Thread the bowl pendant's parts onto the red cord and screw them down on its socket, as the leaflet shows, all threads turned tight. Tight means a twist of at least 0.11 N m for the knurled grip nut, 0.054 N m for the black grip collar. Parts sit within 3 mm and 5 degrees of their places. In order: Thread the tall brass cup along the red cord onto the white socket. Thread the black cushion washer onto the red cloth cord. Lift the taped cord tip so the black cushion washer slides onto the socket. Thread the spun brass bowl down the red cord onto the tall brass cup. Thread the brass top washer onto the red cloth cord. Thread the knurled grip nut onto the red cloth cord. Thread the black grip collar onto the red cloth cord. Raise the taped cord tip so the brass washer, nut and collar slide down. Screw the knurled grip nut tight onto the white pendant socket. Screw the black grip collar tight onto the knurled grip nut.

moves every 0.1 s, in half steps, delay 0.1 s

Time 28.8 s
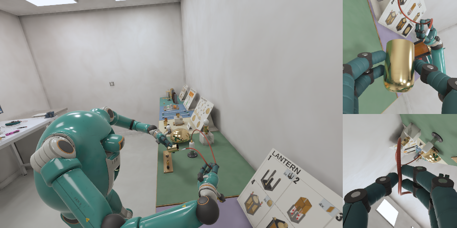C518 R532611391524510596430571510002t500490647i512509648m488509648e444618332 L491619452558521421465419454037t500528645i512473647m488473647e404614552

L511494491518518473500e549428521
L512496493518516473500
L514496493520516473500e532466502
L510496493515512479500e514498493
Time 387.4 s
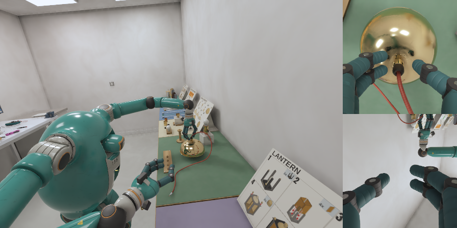C518 R488587367553500585415500553028t500477646i512522647m488522647e389583286 L522626497500600500583500555035t500527645i512475646m488475646e455564528

L476482541
L465472556
L454462561
L449458557498500502500
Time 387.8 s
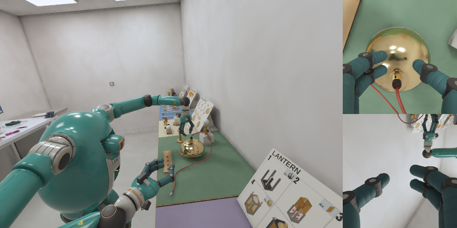C518 R488587367553500585415500553028t500477646i512522647m488522647e389583286 L516621507500600500585500552036t500527645i512474646m488474647e449562536

L445454551
L443450545
L437442540
L432438536
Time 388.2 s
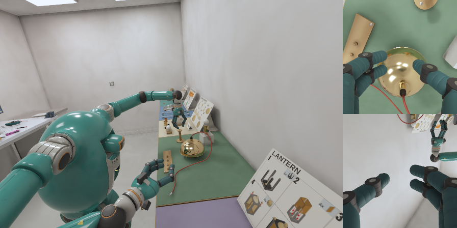C518 R488587367553500585415500553028t500477646i512522647m488522647e389583286 L504610518500600500585500552036t500527645i512474646m488474647e437556548

L428436534
L430440530
L457462517
L486488505
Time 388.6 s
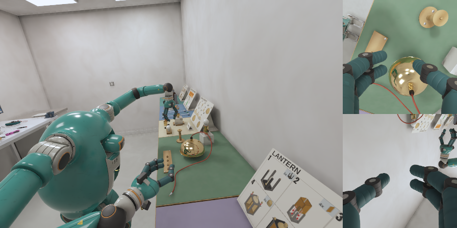C518 R488587367552500585415500552028t500477646i512522647m488522647e389583286 L489597525500600500585500552036t500527645i512474646m488474647e423549556

hold
hold
hold
hold
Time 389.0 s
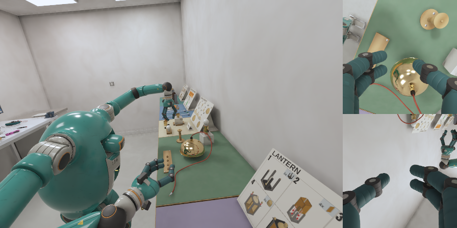C518 R488587367553500585415500553028t500477646i512522647m488522647e389583286 L488597525500600500585501552036t500527645i512474646m488474647e421548557

hold
hold
hold
hold
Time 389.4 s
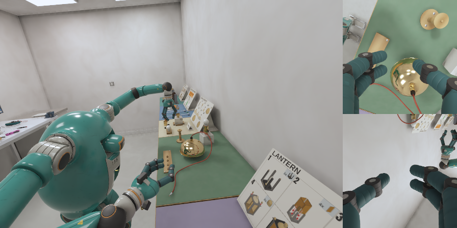C518 R488587367553500585415500553028t500477646i512522647m488522647e389583286 L488597525499600500585501552036t500527645i512474646m488474647e421548557

hold
hold
hold
hold
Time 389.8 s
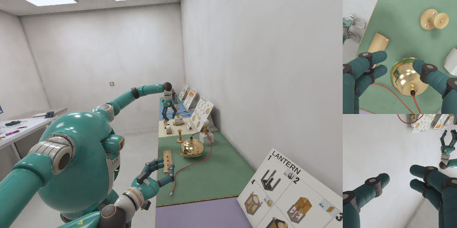C518 R488587367553500585415500553028t500477646i512522647m488522647e389583286 L488597525499600500585501552036t500527645i512474646m488474647e421548557

done
